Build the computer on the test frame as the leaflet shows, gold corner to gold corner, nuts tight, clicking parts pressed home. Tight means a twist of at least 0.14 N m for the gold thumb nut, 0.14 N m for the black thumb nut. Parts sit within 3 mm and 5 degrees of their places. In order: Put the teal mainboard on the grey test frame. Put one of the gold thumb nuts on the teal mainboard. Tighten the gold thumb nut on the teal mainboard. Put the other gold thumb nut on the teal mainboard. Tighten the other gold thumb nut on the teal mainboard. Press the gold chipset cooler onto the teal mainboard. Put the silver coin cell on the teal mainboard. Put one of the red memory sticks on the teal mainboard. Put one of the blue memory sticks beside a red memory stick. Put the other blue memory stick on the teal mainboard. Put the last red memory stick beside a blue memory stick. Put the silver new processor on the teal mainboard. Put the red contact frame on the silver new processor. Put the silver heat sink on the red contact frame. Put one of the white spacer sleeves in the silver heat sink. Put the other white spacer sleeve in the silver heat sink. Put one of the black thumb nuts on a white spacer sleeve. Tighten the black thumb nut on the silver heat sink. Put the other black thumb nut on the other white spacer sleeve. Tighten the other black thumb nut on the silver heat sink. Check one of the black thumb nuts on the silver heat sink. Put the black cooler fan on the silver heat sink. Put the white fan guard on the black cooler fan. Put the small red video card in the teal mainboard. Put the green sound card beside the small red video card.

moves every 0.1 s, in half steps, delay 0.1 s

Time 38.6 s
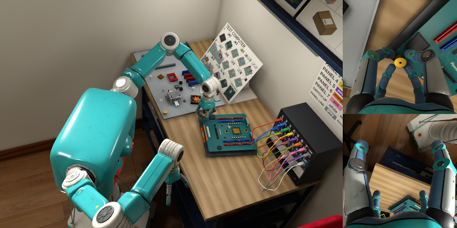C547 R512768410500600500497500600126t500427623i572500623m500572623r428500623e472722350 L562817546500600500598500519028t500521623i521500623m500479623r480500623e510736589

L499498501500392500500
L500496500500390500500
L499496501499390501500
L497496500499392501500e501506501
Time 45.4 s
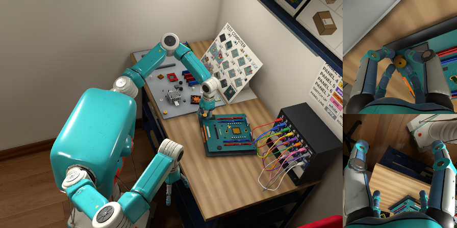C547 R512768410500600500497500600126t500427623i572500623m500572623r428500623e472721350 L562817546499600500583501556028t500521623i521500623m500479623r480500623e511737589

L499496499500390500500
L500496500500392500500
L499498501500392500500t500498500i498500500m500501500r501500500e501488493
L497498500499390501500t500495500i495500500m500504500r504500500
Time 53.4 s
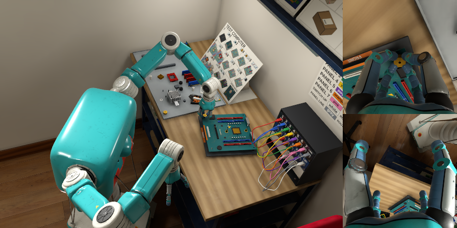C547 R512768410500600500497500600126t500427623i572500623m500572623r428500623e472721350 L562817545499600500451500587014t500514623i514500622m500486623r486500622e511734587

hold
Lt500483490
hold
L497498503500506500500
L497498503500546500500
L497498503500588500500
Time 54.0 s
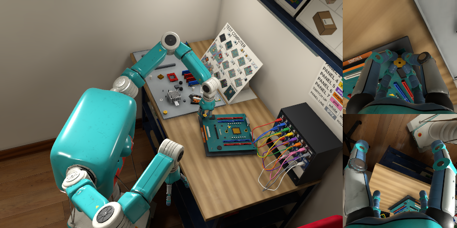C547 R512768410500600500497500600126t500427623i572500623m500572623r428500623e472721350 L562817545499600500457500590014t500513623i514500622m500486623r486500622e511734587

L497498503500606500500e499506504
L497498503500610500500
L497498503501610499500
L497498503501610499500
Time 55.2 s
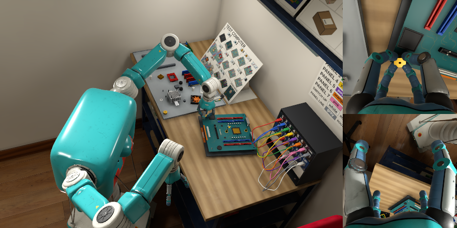C547 R512769410500600500497500600126t500427623i572500623m500572623r428500623e472722350 L562817545499600500591500458014t500514623i514500622m500486623r486500622e511739590

L497498503500610500500
L497498503500610500500e499504504
L497498503500610500500
L497498503500610500500
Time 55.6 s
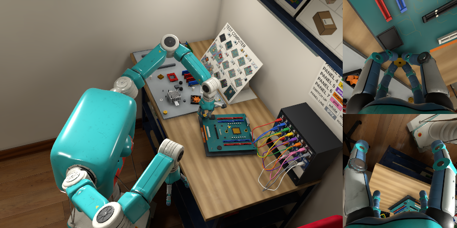C547 R512768410500600500497500600126t500427623i572500623m500572623r428500623e472722350 L562817545499600500529500404014t500514623i514500622m500486623r486500622e511740591

L497498503500610500500e497502503
L497498503500610500500
L497498503500610500500
L497498503500610500500
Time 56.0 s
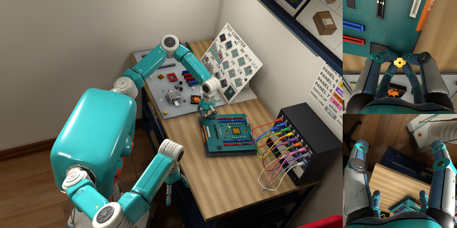C547 R512768410500600500497500600126t500427623i572500623m500572623r428500623e472722350 L562817545499600500449499414014t500514623i514500622m500486623r486500622e511741591

L497498503500610500500e499500501
L497498503500610500500
L497498503500610500500
L497498503500610500500t500487493i482500490m500519489r518500489
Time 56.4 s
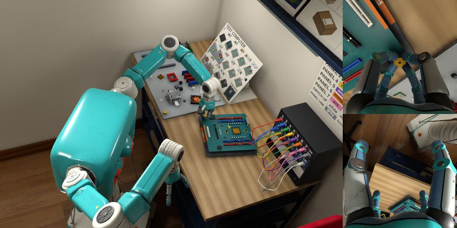C547 R512768410500600500497500600126t500427623i572500623m500572623r428500623e472722350 L562817545499600500402499480014t500514623i514500622m500486623r486500622e511742591

L497498503500610500500t500496498i493500497m500507497r506500497
L497498503500602500500t500501500i501500500m500499500r499500500e499500501
L497498503500562500500t500502500i502500500m500498500r498500500
Lt500503500i503500500m500498500r497500500
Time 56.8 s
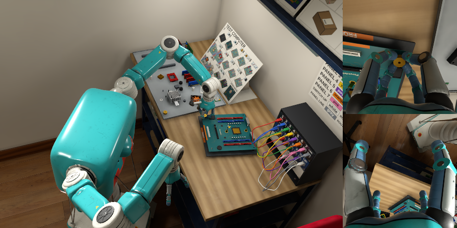C547 R512768410500600500497500600126t500427623i572500623m500572623r428500623e472722350 L562817546499600500416499554018t500515623i516500623m500484624r485500623e511743592

L499498501500502500500t500504500i503500500m500497500r496500500
Lm500497499r497500500
hold
L499498499500468500500t500502500i502500500m500498500r499500500
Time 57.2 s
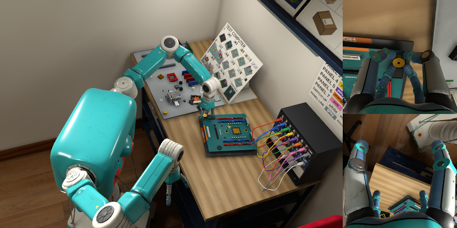C547 R512768410500600500497500600126t500427623i572500623m500572623r428500623e472722350 L562817546499600500418499557025t500519623i519500623m500481623r481500622e511743592

L499498499500422500500r499500500
L497498500500398500500r498500501
L499496501500392500500e499492499
L499496501500390500500t500501500
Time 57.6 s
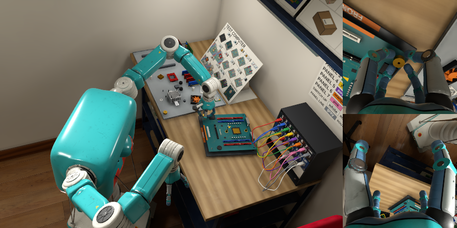C547 R512768410500600500497500600126t500427623i572500623m500572623r428500623e472722350 L561817546499600500400499501028t500520623i520500623m500479623r480500623e511743592

L500496500500390500500
L500498500500392500500
L499498501500392500500e500494497
L497496500500390500500
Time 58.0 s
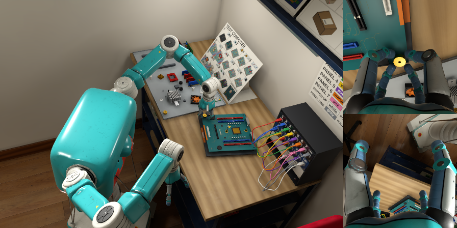C547 R512768410500600500497500600126t500427623i572500623m500572623r428500623e472722350 L562817546499600499432499427029t500521623i521500623m500479623r479500623e510742592

L499496499500390500500
L500498500500390500500e501494496
L499498501500392500500
L497496500500392500500
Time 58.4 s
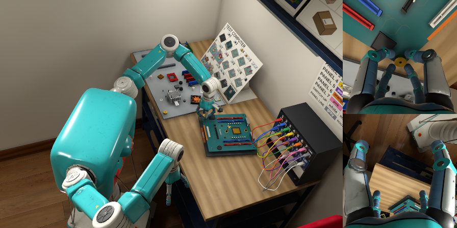C547 R512768410500600500497500600126t500427623i572500623m500572623r428500623e472722350 L562817546499600499509499400029t500521623i520500623m500479623r479500623e510741591

L497496500500392500500e501494496
L500498500500390500500
L499498499500390500500
L497496500500392500500e501490493
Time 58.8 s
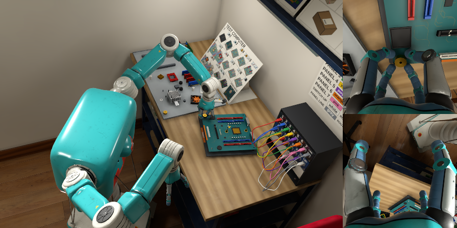C547 R512768410500600500497500600126t500427623i572500623m500572623r428500623e472722350 L562817546500600500580500440029t500521623i520500623m500479623r479500623e510740591

L499496501500392500500
L500496500500390500500
L499498501499390501500
L499498501499392501500e501488493
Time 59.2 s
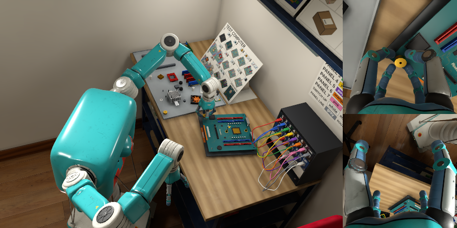C547 R512768410500600500497500600126t500427623i572500623m500572623r428500623e472722350 L562817546500600500598500519029t500521623i520500623m500479623r479500623e510738590

L500496500500392500500
L499496499501390501500
L497498500501390501500
L499498501500392500500
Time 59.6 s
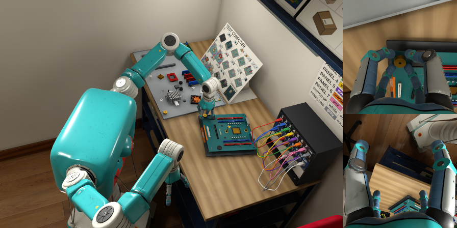C547 R512768410500600500497500600126t500427623i572500623m500572623r428500623e472722350 L562817546499600500552501585029t500521623i520500623m500479623r479500623e511736589

L497498500500392500500t500499500i498500500m500502500r502500500
L497498500500392500500t500496500i495500500m500505500r505500500e501490493
L500496500500392500500r505500500
L500496500500424500500t500496500i495500500m500505500r506500500
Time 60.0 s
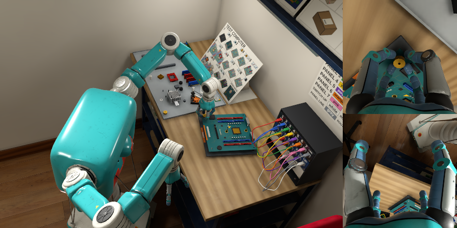C547 R512768410500600500497500600126t500427623i572500623m500572623r428500623e472722350 L562817546499600500473500596024t500519623i518500623m500482623r482500623e511735588

L499498501500468500500t500496500i495500500m500501500r506500500
Lt500496500i500500499r501500499
Lt500496500i500500499
L499498501500502500500t500496498i490500496m500510496r511500495
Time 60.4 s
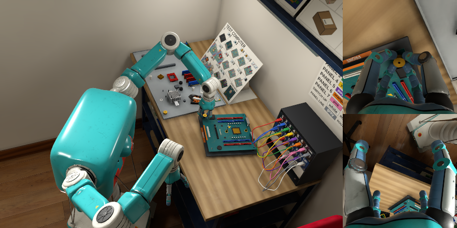C547 R512768410500600500497500600126t500427623i572500623m500572623r428500623e472722350 L562817546499600500450500587019t500515623i517500624m500482624r484500624e511734587

L497498500500534500500t500488493i477500488m500523488r523500488
L497498500500578500500t500481487i468500478m500533477r532500478
L497498500500602500500t500480486i468500477m500532476r533500476e500504503
L497496500500608500500t500479485i467500474m500534474r535500473
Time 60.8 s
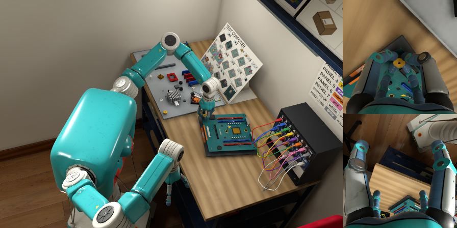C547 R512768410500600500497500600126t500427623i572500623m500572623r428500623e472722350 L562817546499600500487500599014t500513622i514500623m500485623r486500623e511735588

L497496500500610500500t500478485i466500473m500535473r536500472
L497496500500610500500
L496496501500608500500e499504504
L496496501500610500500
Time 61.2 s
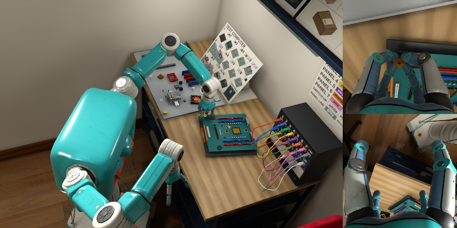C547 R512768410500600500497500600126t500427623i572500623m500572623r428500623e472722350 L562817546499600500564501576014t500512622i514500623m500485623r486500623e511737589

L496496501500610500500
L496496501500608500500
L494496503500610500500e497502503
L494496503499610499500
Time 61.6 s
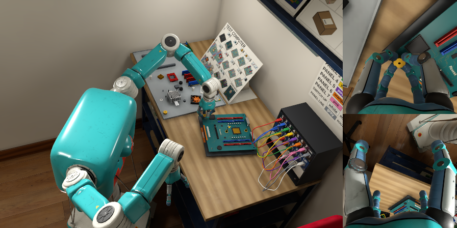C547 R512768410500600500497500600126t500427623i572500623m500572623r428500623e472721350 L562817545499600500600501504014t500513622i513500623m500485623r486500623e511738590

L494496503501608499500
L496496504501610499500
L496496504500610500500
L496496504500610500500e497500503
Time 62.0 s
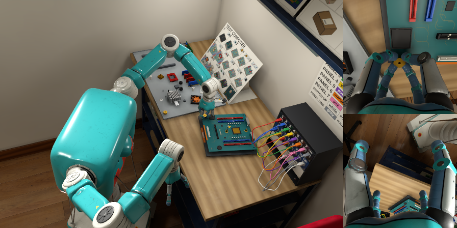C547 R512768410500600500497500600126t500427623i572500623m500572623r428500623e472722350 L562817545500600500570500428014t500513622i514500623m500486623r486500623e511740590

L496496504500610500500
L496496504500608500500
L499496504500608500500
L499496504501608499500
